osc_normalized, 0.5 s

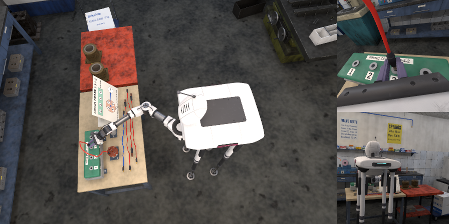R 998 -47 190, 81 32 -49, 36 -93 -1, 19. Base. Camera 352 579 2018, -2 -42 -91, -99 12 -3

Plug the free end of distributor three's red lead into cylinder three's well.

[0.001, 0.003, -0.079, 0.000, 0.000, 0.000, 1.00, 0.000, 0.000, 0.000]
